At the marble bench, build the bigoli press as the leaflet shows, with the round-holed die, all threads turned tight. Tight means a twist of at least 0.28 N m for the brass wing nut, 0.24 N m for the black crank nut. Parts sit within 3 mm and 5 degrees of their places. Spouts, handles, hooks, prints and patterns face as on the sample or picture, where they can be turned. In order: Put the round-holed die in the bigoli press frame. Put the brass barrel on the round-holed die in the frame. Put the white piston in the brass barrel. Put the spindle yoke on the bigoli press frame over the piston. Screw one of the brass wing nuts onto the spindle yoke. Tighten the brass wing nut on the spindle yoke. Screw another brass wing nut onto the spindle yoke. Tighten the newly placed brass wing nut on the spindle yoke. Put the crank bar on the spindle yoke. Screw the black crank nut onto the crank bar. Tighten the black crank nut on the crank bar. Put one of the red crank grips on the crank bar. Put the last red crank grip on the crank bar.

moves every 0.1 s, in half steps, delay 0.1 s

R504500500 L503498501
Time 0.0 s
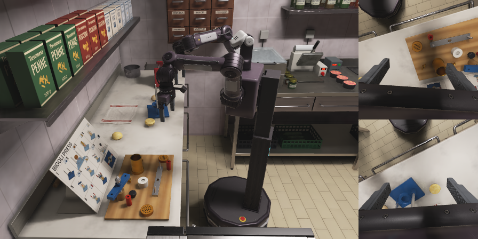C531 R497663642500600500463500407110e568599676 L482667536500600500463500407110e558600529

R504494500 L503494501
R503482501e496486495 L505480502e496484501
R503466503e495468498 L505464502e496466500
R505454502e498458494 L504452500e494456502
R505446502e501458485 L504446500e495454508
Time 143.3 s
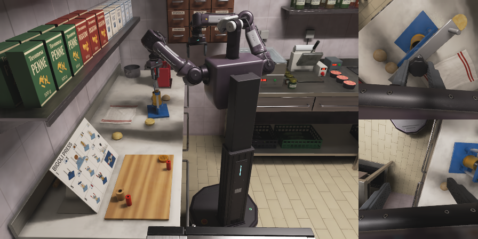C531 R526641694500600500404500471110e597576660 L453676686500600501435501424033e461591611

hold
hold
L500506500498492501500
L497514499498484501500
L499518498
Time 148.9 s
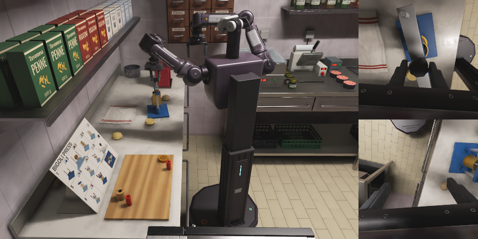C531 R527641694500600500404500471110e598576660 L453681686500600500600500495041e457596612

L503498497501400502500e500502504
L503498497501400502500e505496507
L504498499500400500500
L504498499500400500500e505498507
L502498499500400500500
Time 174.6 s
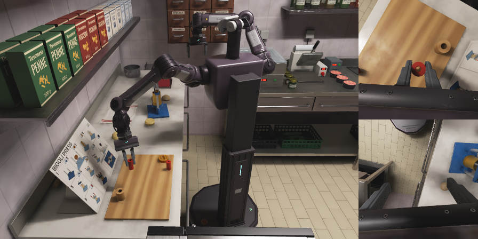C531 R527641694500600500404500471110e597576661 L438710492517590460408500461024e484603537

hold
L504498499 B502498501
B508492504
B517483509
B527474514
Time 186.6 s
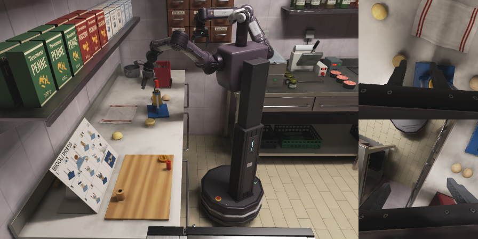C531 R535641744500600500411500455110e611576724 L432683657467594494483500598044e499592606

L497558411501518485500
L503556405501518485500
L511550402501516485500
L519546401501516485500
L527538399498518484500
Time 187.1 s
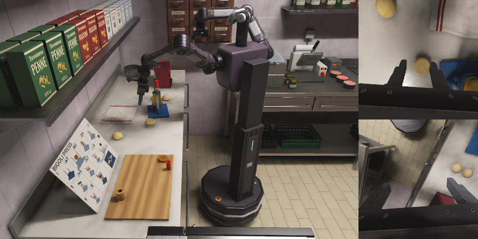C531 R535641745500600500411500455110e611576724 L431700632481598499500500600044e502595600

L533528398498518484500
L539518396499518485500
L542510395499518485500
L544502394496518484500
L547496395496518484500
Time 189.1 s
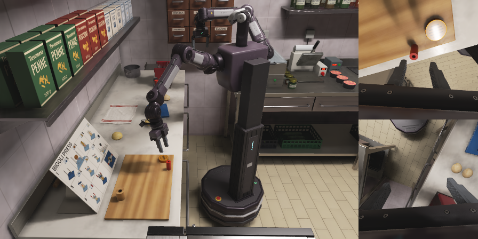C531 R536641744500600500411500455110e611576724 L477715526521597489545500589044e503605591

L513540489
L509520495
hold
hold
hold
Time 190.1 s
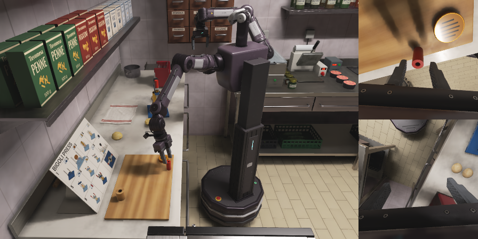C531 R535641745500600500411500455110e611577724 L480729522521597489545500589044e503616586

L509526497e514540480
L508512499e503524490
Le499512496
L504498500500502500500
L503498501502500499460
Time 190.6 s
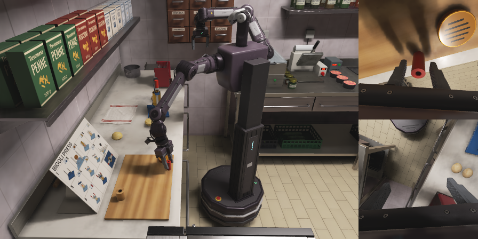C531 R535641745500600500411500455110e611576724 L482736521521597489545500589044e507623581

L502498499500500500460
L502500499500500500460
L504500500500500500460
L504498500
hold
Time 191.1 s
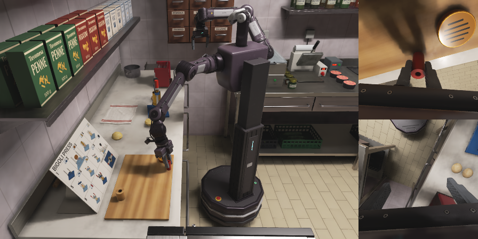C531 R535641745500600500411500455110e611576724 L482736521522597489546500589024e507624581

hold
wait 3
L503480501
L499460503
L489442510
L477432525500498500500
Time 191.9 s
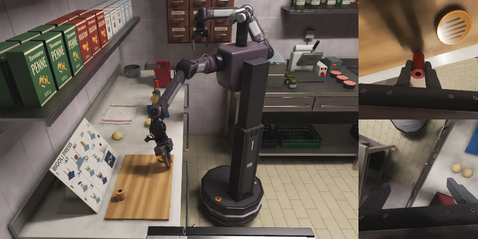C531 R535641745500600500411500455110e611576724 L481732521522597489546500589024e507620581

L462428542500496500500
L451434557502494499500
L444444568502490499500
L442450575502486499500
L444456580500482500500e482484521
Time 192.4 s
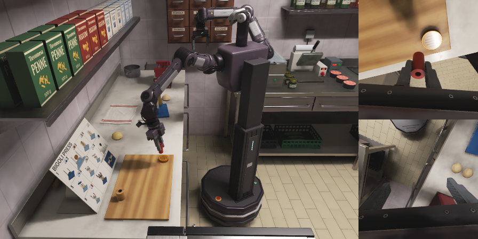C531 R535641745500600500411500455110e611576724 L469714534522597490541500591024e505607588

L446460586500480500500
L451460586502478499500
L454462589502478499500
L455466593501478502500
L459466596501476502500
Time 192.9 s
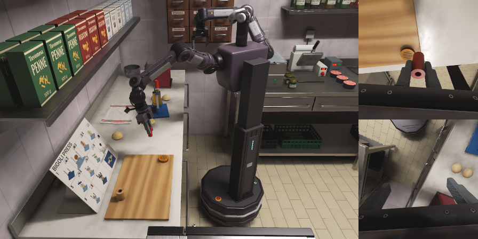C531 R535641745500600500411500455110e611576724 L454703557524597494523500597024e501602595

L462464595502476499500
L468464597502478499500
L470466598500478500500e481488530
L473466600500476500500e482482537
L475466601502476499500e483480540
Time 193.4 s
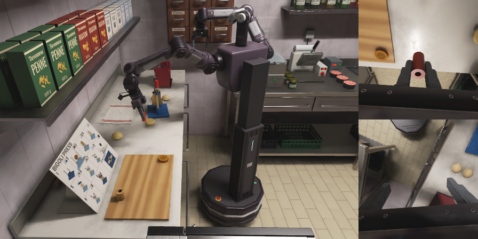C531 R535641745500600500411500455110e611576724 L443693585524597499501500600024e497598601

L480464601503478501500e485482535
L484464602500478500500e489484534
L486462601500476500500e488486532
L489464602502476499500e489490528
L491464603503478501500e491488529
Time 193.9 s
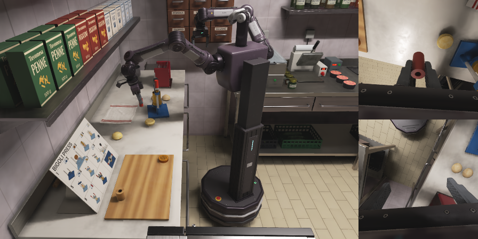C531 R535641745500600500411500455110e611576724 L437684613524597504479501598024e495592610

L496462604500478500500e493490528
L499460603500476500500e493490528
L504462603502476499500e496488529
L506464602502478499500
L508462604501478502500
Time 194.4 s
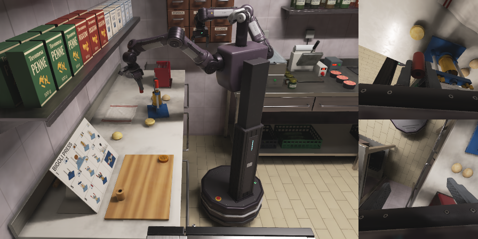C531 R535641745500600500411500455110e611576724 L435674642522597510458500591024e495588617

L512462602501476502500e494492525
L516462601502476499500e495490532
L518462602502478499500
L523464602502478499500
L527466601500480500500
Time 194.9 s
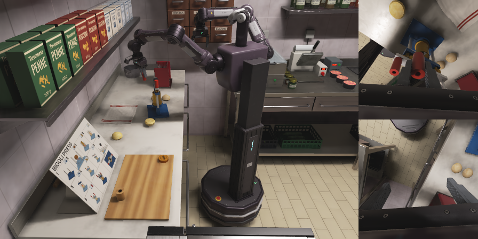C531 R535641745500600500411500455110e611576724 L438664671519597515440500580024e493586624

L530470600500484500500
L534474598502486499500
L536482591502490499500
L536492581502494499500
L531508561
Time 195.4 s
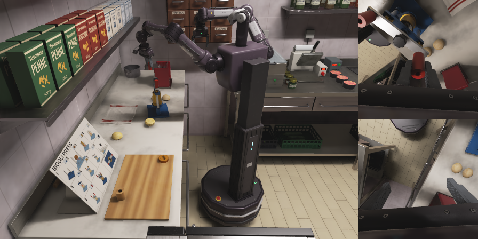C531 R535641745500600500411500455110e611576724 L445657699517597517429500570024e491586633

L523524539
L513532517
L506534504501500502500
L504520499
hold
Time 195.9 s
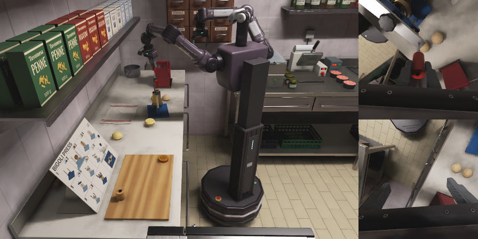C531 R535641745500600500411500455110e611576724 L450664709517597518428500569024e487590635

hold
hold
hold
L505508496
L505516496
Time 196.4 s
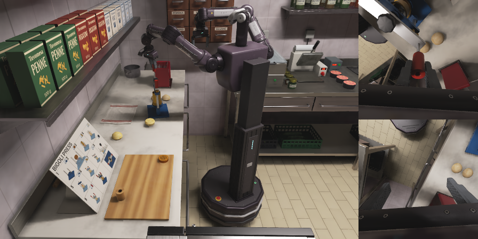C531 R536641745500600500411500455110e611576724 L450664709517597518428500569024e487590634

L503518497
L503516497
L506510498
hold
hold
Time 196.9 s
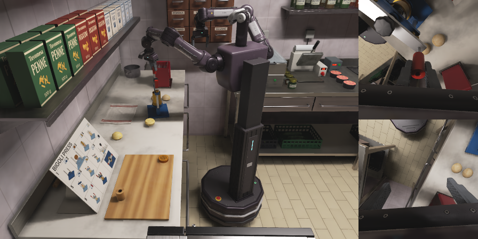C531 R535641745500600500411500455110e611576724 L450669708517597518428500569024e485592633

hold
L504508499
L504520499
L503528497
L503530497
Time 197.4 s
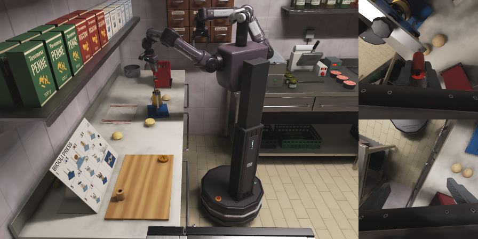C531 R535641745500600500411500455110e611576724 L450672708517597518428500569024e484593633

L504528499
L504522499
L504510499
hold
hold
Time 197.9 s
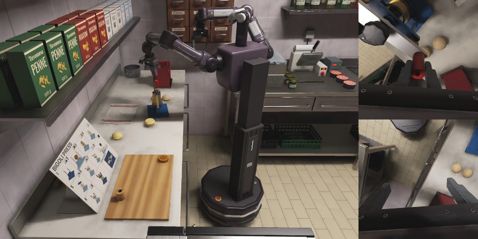C531 R535641745500600500411500455110e611576724 L450678708516597518428500569024e482596633

hold
L504498499499500498514
hold
hold
hold
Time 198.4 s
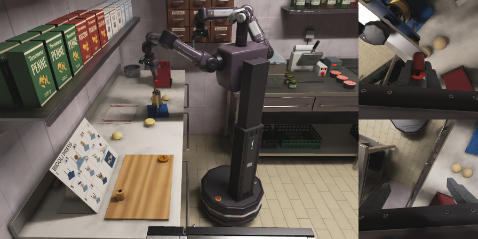C531 R535641745500600500411500455110e611576724 L450678708517597517428501569024e482596633

hold
hold
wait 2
L500480496
L499460498501500502532
L504444516
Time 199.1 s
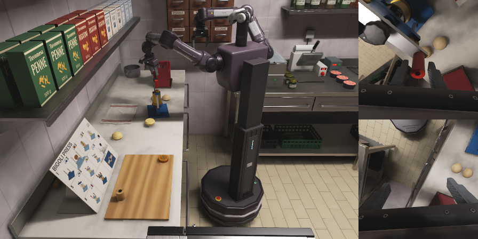C531 R535641745500600500411500455110e611576724 L450676708517597517428501569038e483595633

L513438540
L524450570
L531468591
L531480591
L527484580
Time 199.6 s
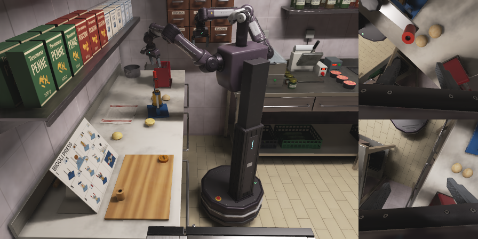C531 R536641745500600500411500455110e611576724 L453664722517597517428500569070e486589645

L521486558
L518490536
L510494516
L505496502
hold
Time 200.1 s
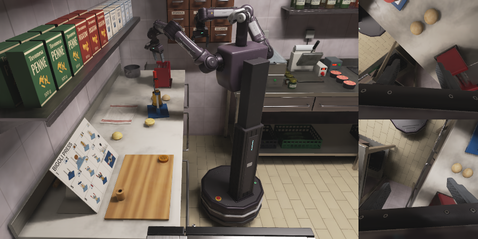C531 R535641745500600500411500455110e611576724 L458661737517597517428500569070e488588657

hold
hold
hold
hold
hold
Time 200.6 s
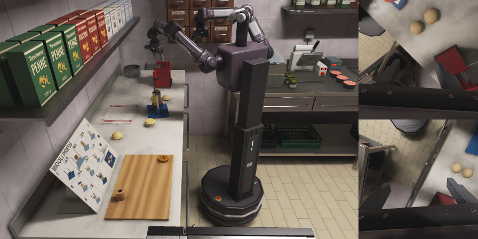C531 R535641745500600500411500455110e611576724 L458661737517597518428500569070e488588656

hold
hold
hold
hold
hold
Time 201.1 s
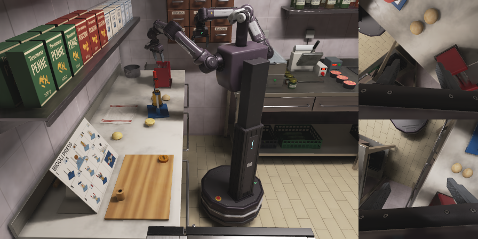C531 R535641745500600500411500455110e611576724 L458661737517597518428500569070e488588656

hold
hold
hold
hold
hold
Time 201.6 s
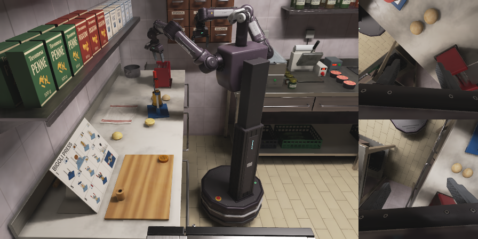C531 R535641745500600500411500455110e611576724 L458661737517597518428500569070e488588656

done
